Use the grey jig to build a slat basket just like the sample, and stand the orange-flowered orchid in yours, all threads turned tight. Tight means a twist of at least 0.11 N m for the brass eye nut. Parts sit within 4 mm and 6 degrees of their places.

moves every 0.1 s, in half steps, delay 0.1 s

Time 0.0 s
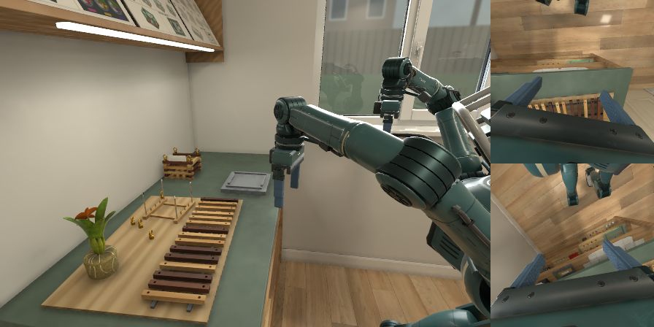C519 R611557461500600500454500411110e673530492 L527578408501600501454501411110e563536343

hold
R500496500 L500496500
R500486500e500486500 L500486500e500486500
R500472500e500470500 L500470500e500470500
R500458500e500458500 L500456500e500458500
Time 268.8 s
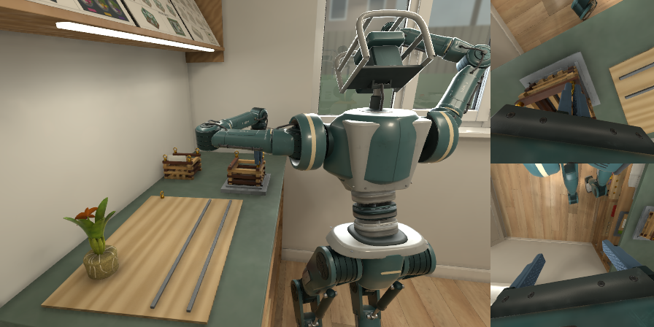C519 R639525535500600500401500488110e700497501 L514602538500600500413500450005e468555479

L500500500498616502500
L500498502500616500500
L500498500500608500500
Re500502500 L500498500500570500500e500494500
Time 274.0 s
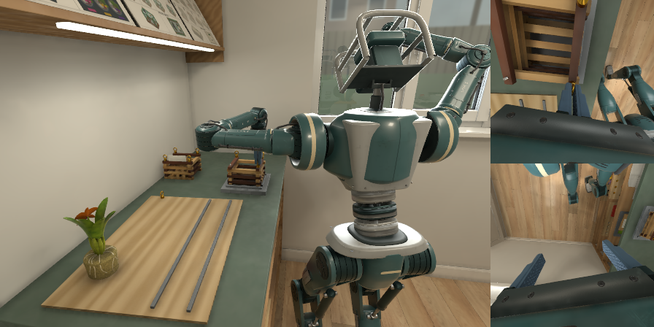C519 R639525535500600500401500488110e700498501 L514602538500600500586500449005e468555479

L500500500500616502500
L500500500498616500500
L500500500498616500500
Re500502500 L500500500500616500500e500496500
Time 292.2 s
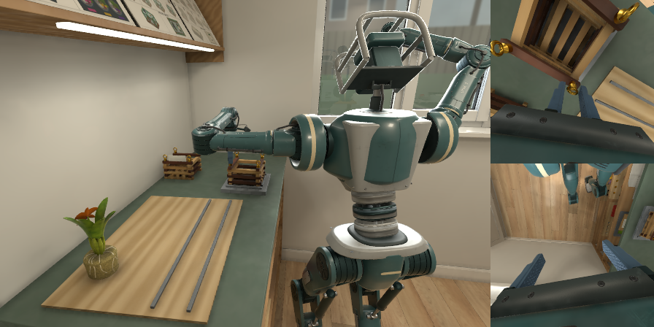C519 R639525535500600500401500488110e700498501 L482603545500600500533500406027e467556472

L500500502502384500500
L500500500500384500500
L500500500500384500500
L500500500500384500500
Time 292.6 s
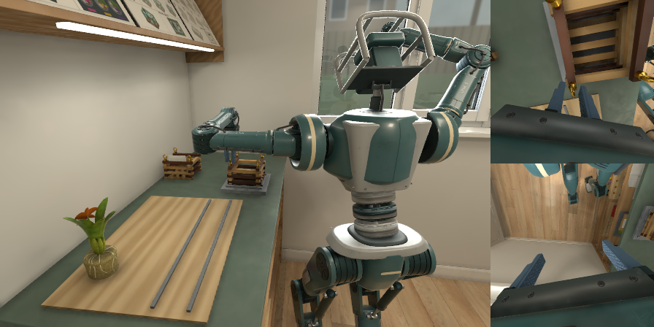C519 R639525535500600500401500488110e700498501 L482602545500600500592500461027e467556472

L500500500500384500500
L500500500502384500500
L500500500502384500500e500496498
L500500500500384500500
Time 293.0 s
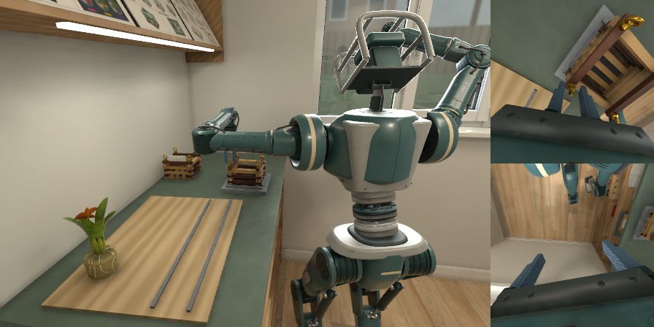C519 R639525535500600500401500488110e700497501 L482602545500600500590500543027e467556472

L500500500500384500500
L500502500500386500500
L500500500500384500500
L500500500500384500500
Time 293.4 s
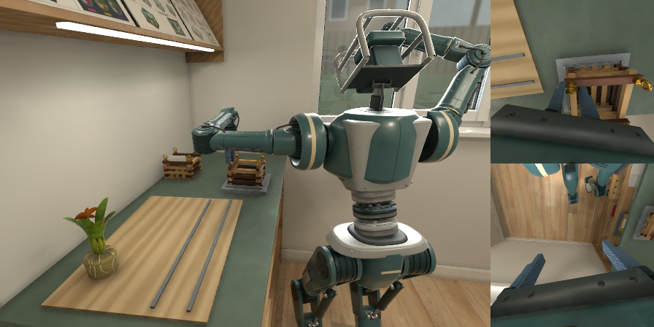C519 R639525535500600500401500488110e700497501 L482603545500600500529500596027e467556472

Re500502500 L500500500502384500500e500494498
L500500500502384500500
L500498500500384498500
L500500500500384498500
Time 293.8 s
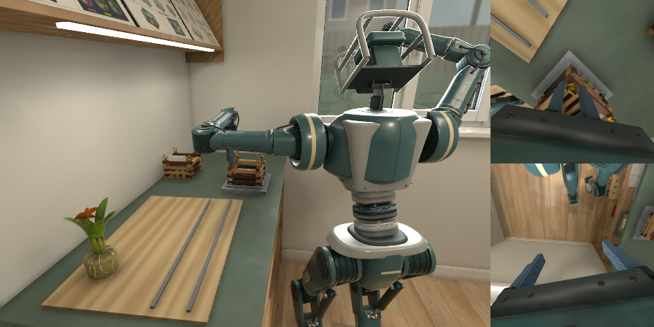C519 R639525535500600500401500488110e700497501 L482602545500600500448500586027e467555472

L500500500500392500480
L500500500500432500500
L500500500500482500500
L500500500500542500500
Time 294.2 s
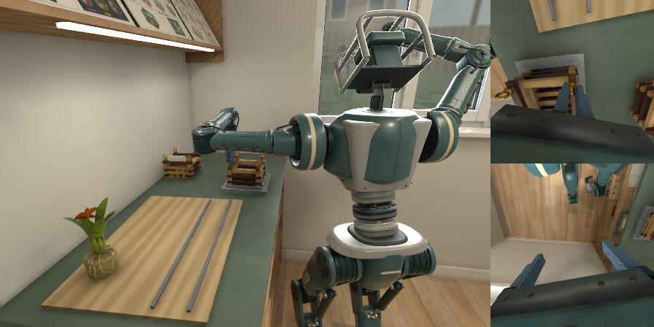C519 R639525535500600500401500488110e700497501 L482602545500600500414500551005e467556472

L500500500500590500500
L500500500500612500500
L500500500500616500500
Re500502500 L498500500500616502500e500494500
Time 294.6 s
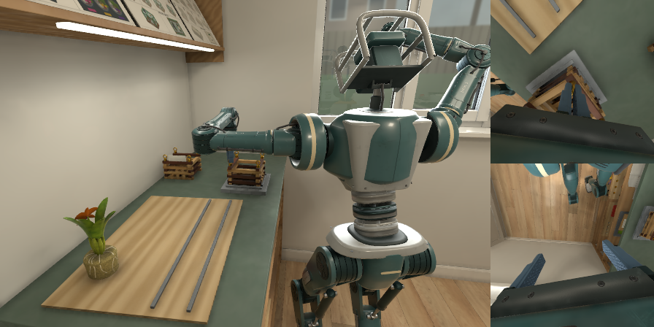C519 R639525535500600500401500488110e700497501 L483602545501600500469500595005e467556472

L498500502500616502500
L498500502500616500500
L498500502500614500500
L498500502500614500500
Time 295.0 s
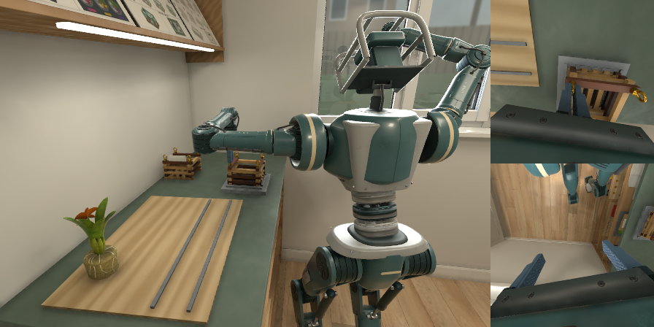C519 R639525535500600500401500488110e700498501 L483602545500600500549500587005e467556472

L498500504500616500500
L500500504502616500500
L500500504502616500500
Re500502500 L500500502500616502500e500494500
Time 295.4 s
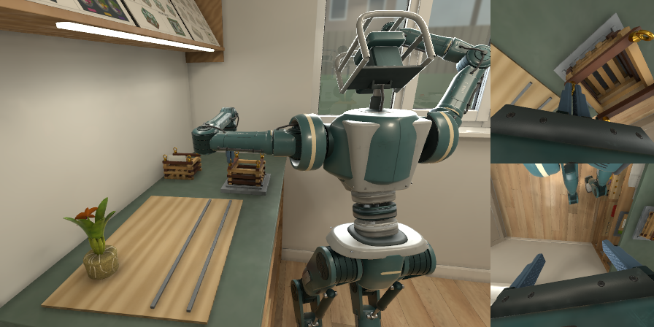C519 R639525535500600500401500488110e700498501 L482603545501600500598500522005e467556472

L500500502500616502500
L502500504500616500500
L502500502500616498500
L502500502500616500500
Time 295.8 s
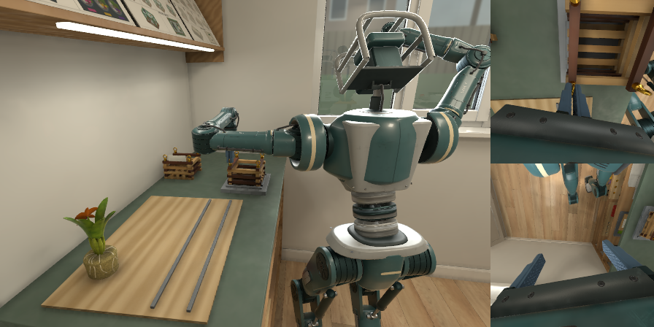C519 R639525535500600500401500488110e700498501 L482603545500600499582500442005e467556472

L502500502500616500500
L502500502500616500500
L502500502500616500500
L502500502500616500500
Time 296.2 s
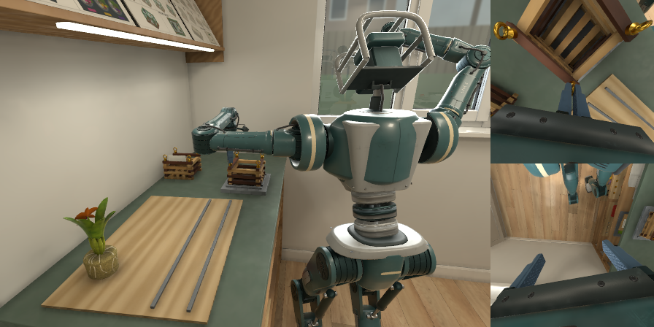C519 R639525535500600500401500488110e700498501 L482603545500600500512500401005e467556472

Re500500500 L502500502500616500500e500494500
L502500502500614500500
L502500502500614500500
L500500502500616500500
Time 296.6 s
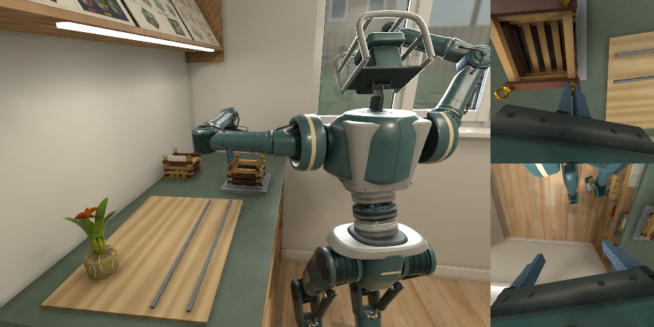C519 R639525535500600500401500488110e700498501 L482603545500600500435500424005e467556472

L500498502500616500500
L500498502498616500500
L500500502498608500500
L500500500500570500500
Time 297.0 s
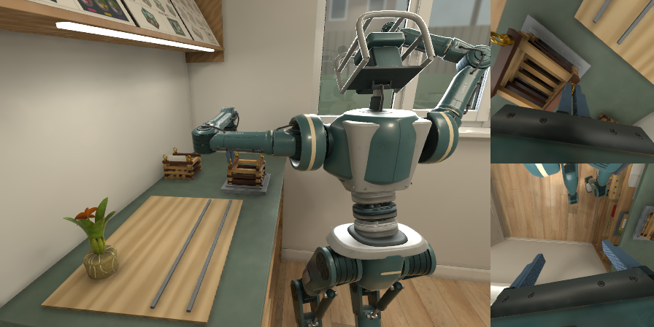C519 R639525535500600500401500488110e700498501 L482603545500600500400500495005e467556472

hold
hold
L500498502500500500500
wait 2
L500500500500454500522
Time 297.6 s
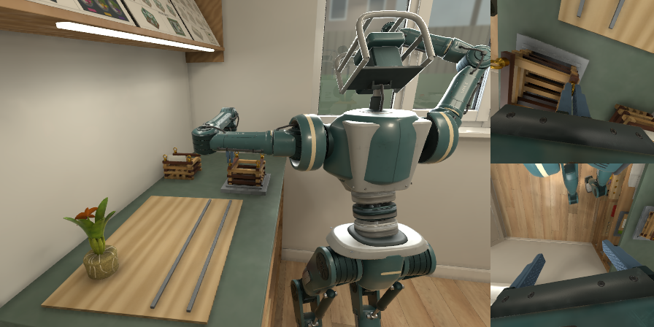C519 R639525535500600500401500488110e700498501 L482603545500600500400500507005e467556472

L500500500500406500500e500496498
L500500500500386500500
L500500500500384500500
L502502500502384500500
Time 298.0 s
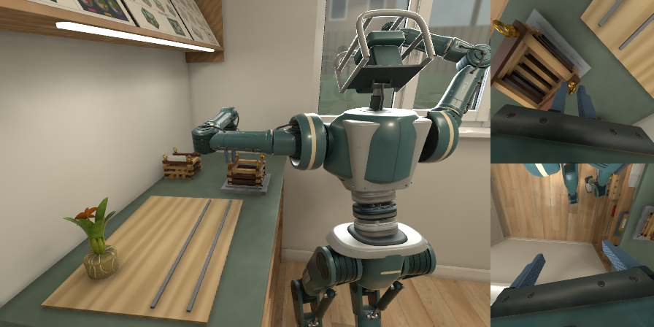C519 R639525535500600500401500488110e700497501 L482602545500600500415500447027e467556472

L500500500502384500500
L500500500500384500500
Re500502500 L500500500500384500500e500494500
L500500500500384500500
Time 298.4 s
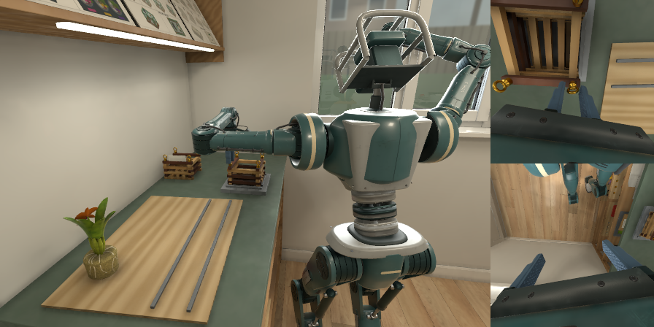C519 R639525535500600500401500488110e700497501 L482603545500600500483500402027e467556472

L500498500502384500500
L500500500502384498500
L500500500500384498500
L500500500500384500500
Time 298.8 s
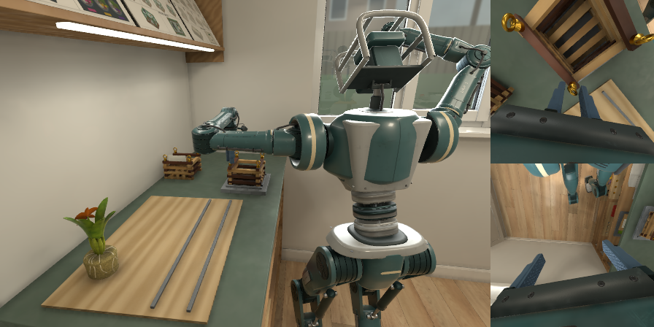C519 R639525535500600500401500488110e700498501 L482602545500600500561500421027e467556472

L500500500500384500500
L500500500500384500500
L500500500500384500500
Re500502500 L500500500500384500500e500494498
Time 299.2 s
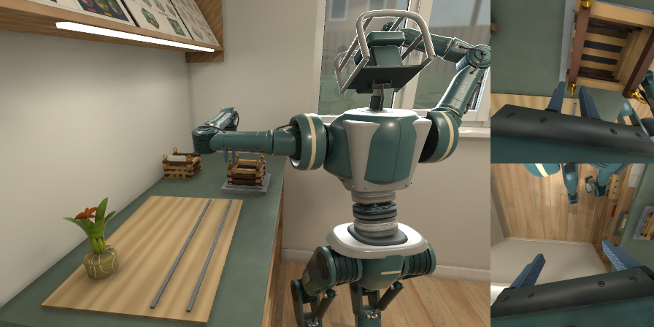C519 R639525535500600500401500488110e700497501 L482602545500600500600500493027e467556472

L500500500500384500500
L500500500502384500500
L500500500500384500500
L500500500500384500500
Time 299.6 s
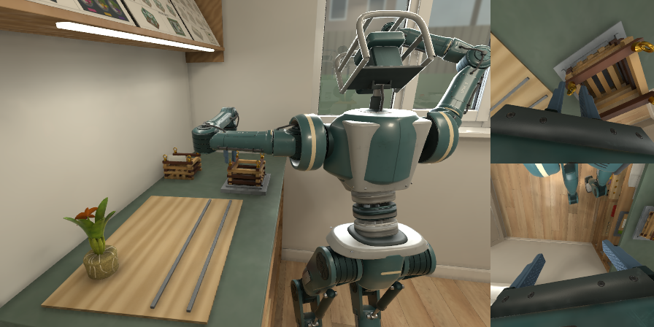C519 R639525535500600500401500488110e700498501 L482603545500600500572500569027e467556472

L500500500500384500500
L500500500500384500500
L500500500500384500500
Re498500500 L500500500500384500500e500494498
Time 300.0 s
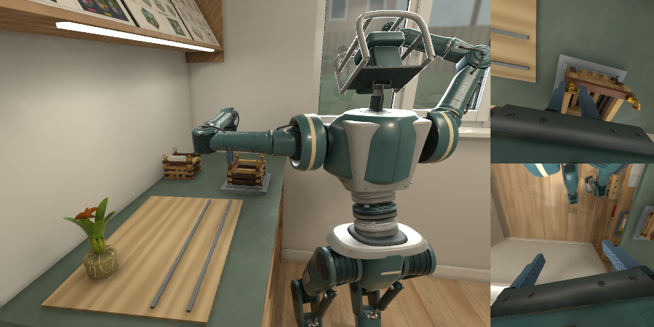C519 R639525535500600500401500488110e700498501 L482602545500600500496500600027e467556472

L500500500500384500500
L500500500502384500500
L500502500500392500479
L500500500500432500500
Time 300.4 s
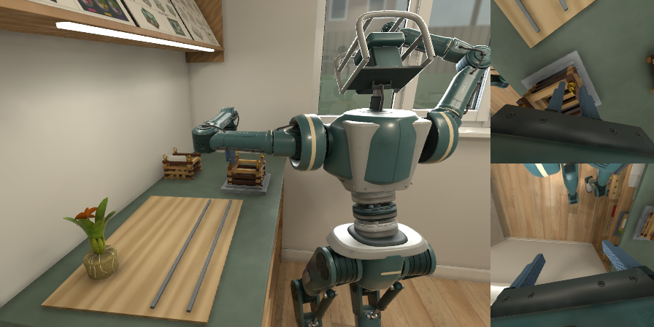C519 R639525535500600500401500488110e700498501 L482603545500600500424500565027e467556472

L500498500500484500500
L500500500500544500500
L500500500500590500500
L500500500500610500500
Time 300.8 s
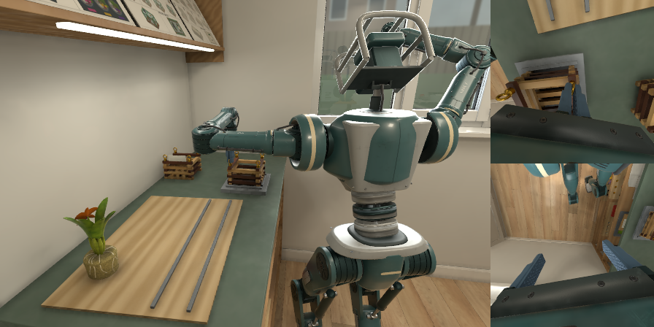C519 R639525535500600500401500488110e700498501 L482602545500600500425500566005e467556472

L500500500500616500500
L498500500500616500500e502496500
L498500502500616500500
L498500502500616502500
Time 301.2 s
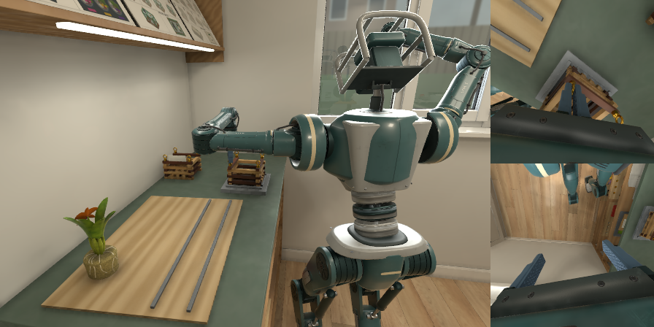C519 R639525535500600500401500488110e700497501 L483602545501600500498500600005e467556472

L498500502500616502500
L498500502500616500500
L498500504500616500500
L500500504500616500500
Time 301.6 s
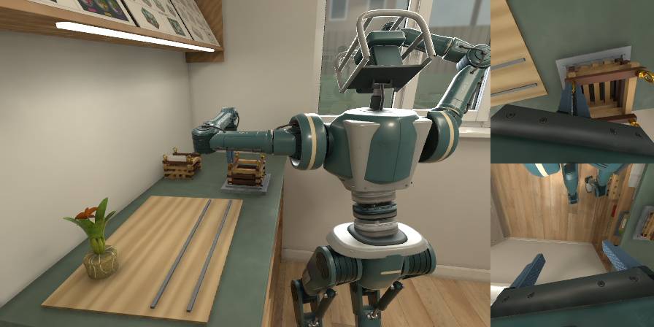C519 R639525535500600500401500488110e700497501 L482603545500600499573500568005e467556472

Re500502500 L500500504502616500500e500494500
L500500504502616500500
L500500504502616500500
L500500504500616500500
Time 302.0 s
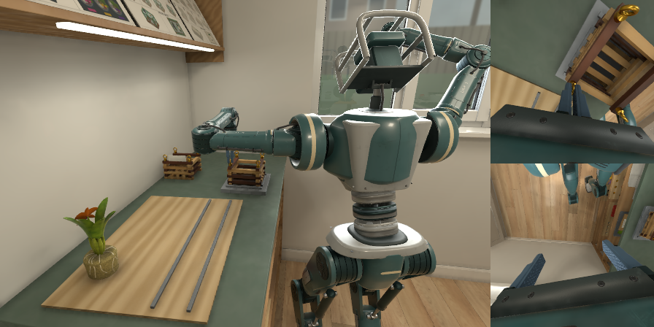C519 R639525535500600500401500488110e700498501 L482602545500600500600500492005e467556472

L502500504500616500500
L502500504500616500500
L502500504500616500500
L502500502500616500500
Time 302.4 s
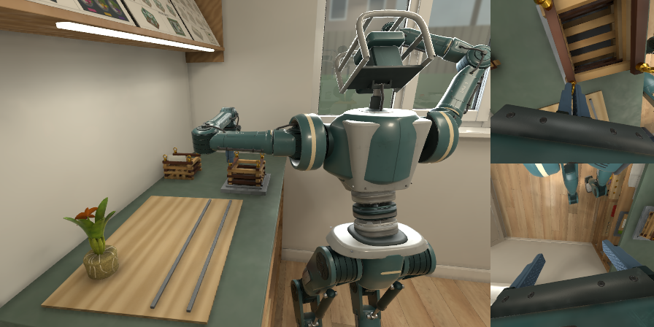C519 R639525535500600500401500488110e700498501 L482602545500600500561500421005e467556472

L502500502500616500500
Re500502500 L502500502500616500500e500494498
L502500502500616500500
L502500502500616500500
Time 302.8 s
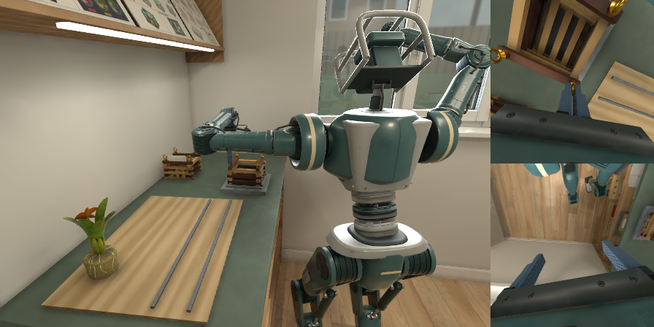C519 R639525535500600500401500488110e700498501 L482603545500600500482500402005e467556472

L502500502500616500500
L502500502500616500500
L502498500500616500500
L502498500500616500500
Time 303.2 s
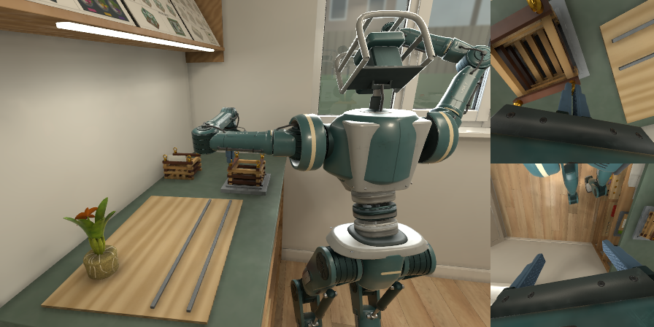C519 R639525535500600500401500488110e700498501 L482603545500600500415500448005e467556472

L500500500498608500500
L500500500498570500500
hold
L500498500500504500500
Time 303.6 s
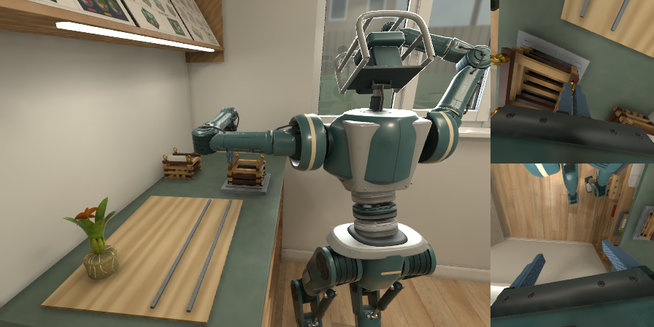C519 R639525535500600500401500488110e700498501 L482603545500600500400500507005e467556472

hold
L500498500500492500522
Re500500498 L500498500500454500500e500492498
L500500500500412500500
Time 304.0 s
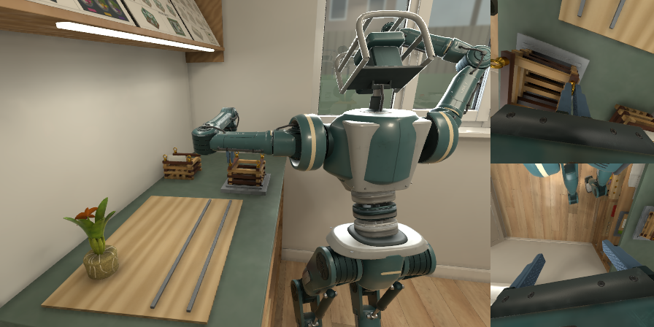C519 R639525535500600500401500488110e700498501 L482602545500600500400500502014e467556472

L498500500500388500500
L500502500500384500500
L500500500500384500500
L500500500502384500500
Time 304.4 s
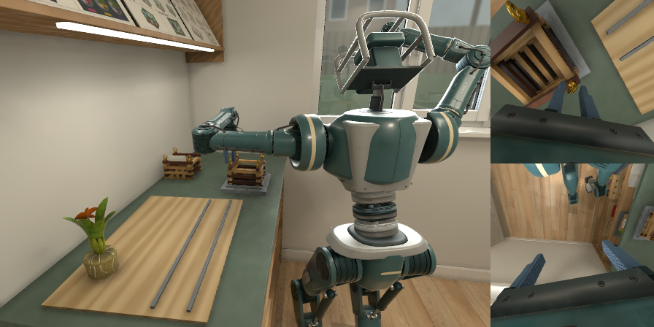C519 R639525535500600500401500488110e700498501 L482603545500600500428500431027e467556472

L500500500502384500500
L500502500500384500500
L500500500500384500500
Re500500500 L500500500500384500500e500494498
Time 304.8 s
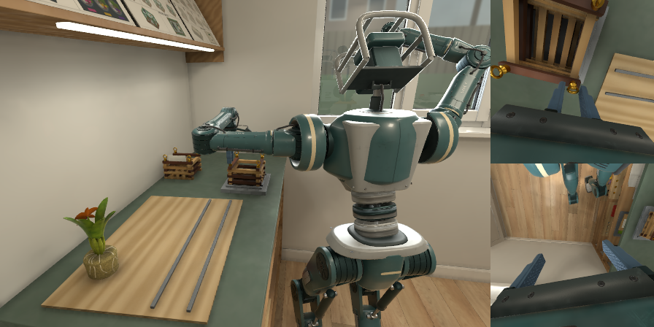C519 R639525535500600500401500488110e700498501 L482603545500600500504500400027e467556472

L500500498500384500500
L500498500502384500500
L500500500502384500500
L500500500500384500500
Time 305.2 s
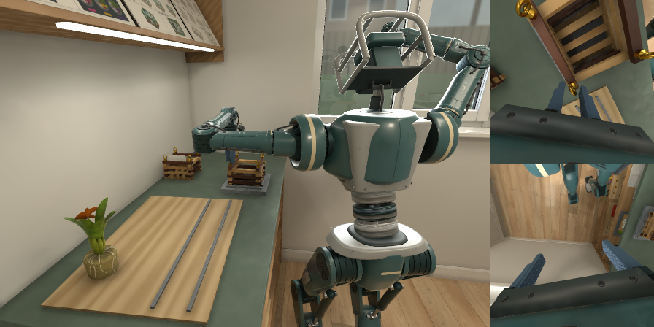C519 R639525535500600500401500488110e700498501 L482602545500600500577500436027e467556472

L500500500500384498500
L500500500502384500500
L500500500500384500500
L500500500500384500500e502496500
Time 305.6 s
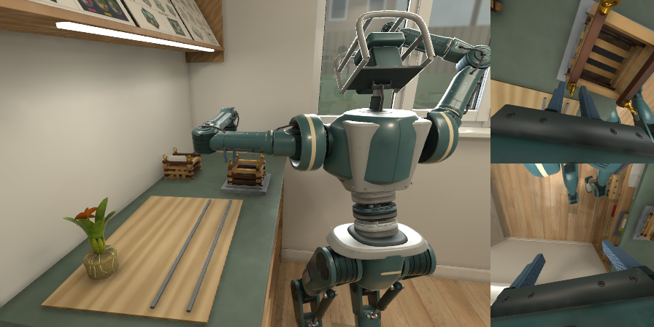C519 R639525535500600500401500488110e700498501 L482602545500600500599500514027e467556472

L500500500500384500500
L500500500502384500500
L500502500502384500500
L500500500500384500500
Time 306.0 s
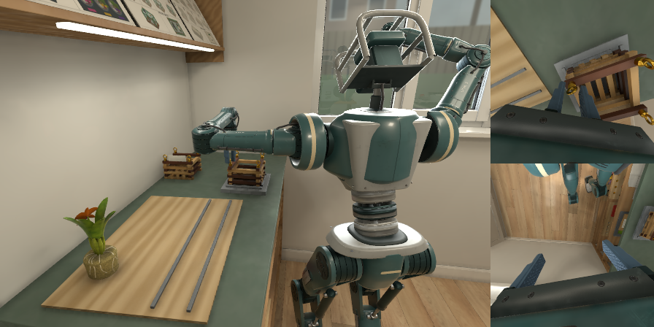C519 R639525535500600500401500488110e700497501 L482602545500600500556500583027e467556472

L500500500500384498500
Re500502500 L500500500500384498500e500494500
L500500500500384500500
L500498500500384500500
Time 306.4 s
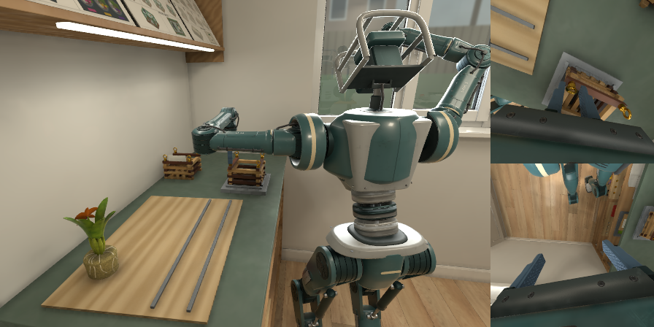C519 R639525535500600500401500488110e700498501 L482603545500600500475500597027e467555472

L500500500500384500500
L500500500500392500479
L500500500500432500500
L500500500500484500500
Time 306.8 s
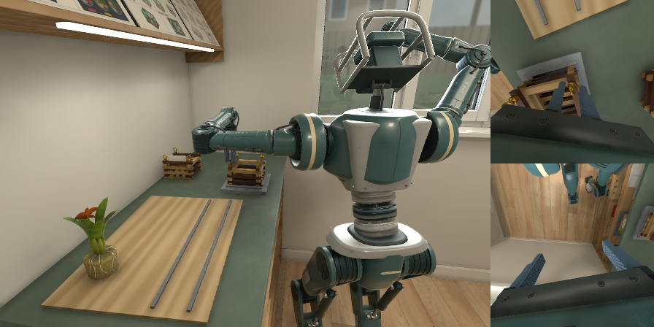C519 R639525535500600500401500488110e700498501 L482602545500600500414500551019e467556472

L500500500500544500500
L500500500500590500500
L500500500500612500500
L500500500500616500500
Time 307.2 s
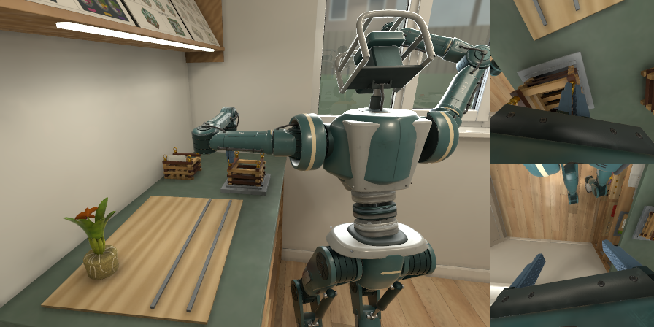C519 R639525535500600500401500488110e700498501 L482602545500600500440500580005e467556472

Re500502500 L500500502500616500500e500494500
L500500502500616500500
L500500502500616500500
L500500502500616500500
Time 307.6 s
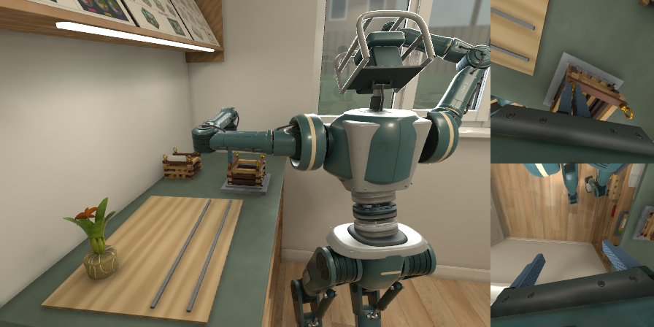C519 R639525535500600500401500488110e700498501 L482602545500600500519500598005e467555472

L500500502500616500500
L500500502502616500500
L500500502502616500500
L500500504500616500500
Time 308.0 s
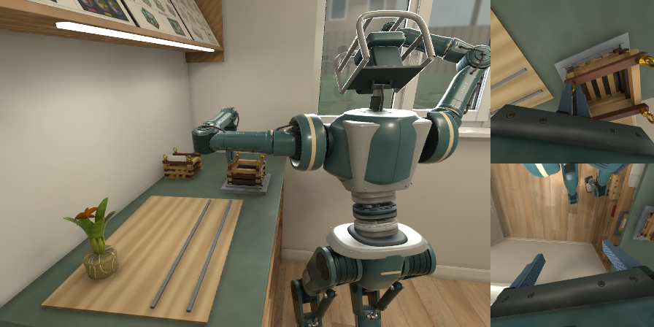C519 R639525535500600500401500488110e700498501 L482603545500600500586500552005e467556472

L500500504500616500500
Re500500498 L500500504500616500500e500494500
L500500502502616500500
L502500502502616500500
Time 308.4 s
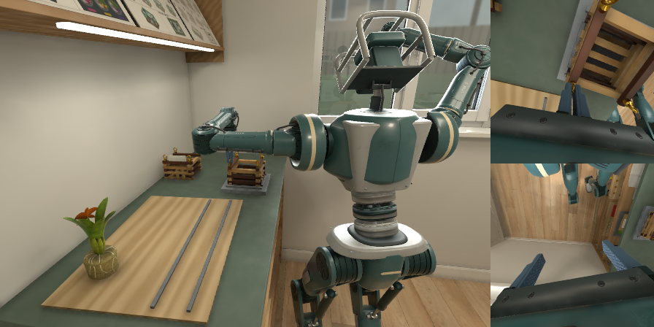C519 R639525535500600500401500488110e700498501 L482602545500600499596500471005e467555472

L502500502500616500500
L502500504500616500500
L502500504500616500500
L502500502500616500500
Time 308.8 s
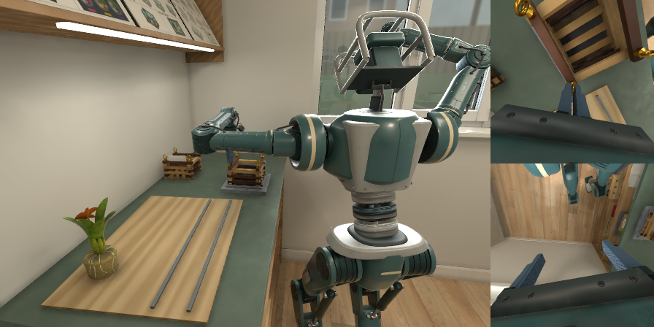C519 R639525535500600500401500488110e700498501 L482603545500600500543500410005e467556472

L502500502500616500500
L502500502500616500500e500496500
L502500502500616500500
L502500502500616500500
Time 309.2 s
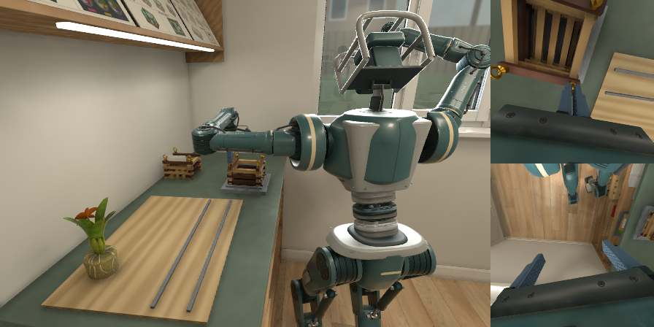C519 R639525535500600500401500488110e700497501 L482603545500600500462500408005e467556472

L502500502500616500500
L502500502500616500500
L502500502500616500500
L500500500500602500522
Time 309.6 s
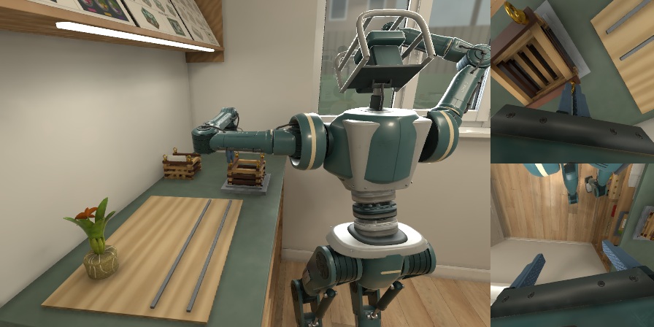C519 R639525535500600500401500488110e700497501 L482603545500600500406500466005e467556472

L500498500500526500500
Re500502500 L500500500500442500500e500494500
L500500500500398500500
L500500500500390500500
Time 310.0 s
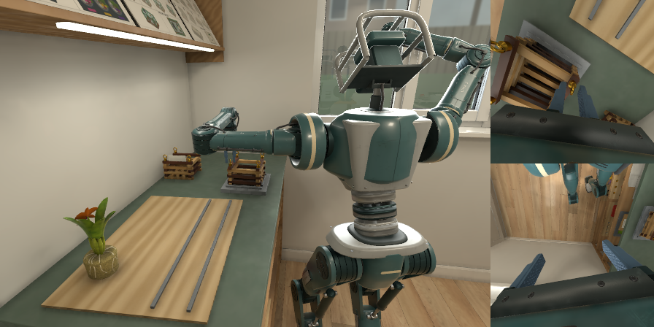C519 R639525535500600500401500488110e700497501 L482603545500600500405500468027e467556472

L500500500500390500500
L500500500500390500500
L500500500500390498500
L500500500502390498500
